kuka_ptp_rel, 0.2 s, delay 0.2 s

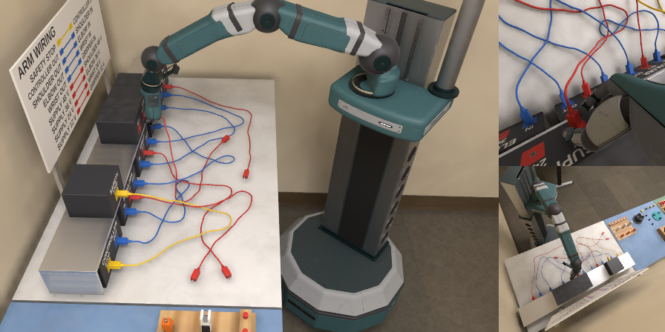R joints 51 65 55 46 -115, 473 -573 940, -15 -68 -71, 45 60 -67, 16, tips 19 26 124, 15 69 126, 7 44 66. Torso joints 717. Base. Camera 1208 478 1814, -58 -48 -66, -65 76 1

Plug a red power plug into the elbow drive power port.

PTP_REL {A1 -0.01, A2 -0.42, A3 0.69, A4 -0.27, A5 0.01}
GRIP(17.3)
SET_middle({middle_x 0.0, middle_y -0.3, middle_z 1.8})
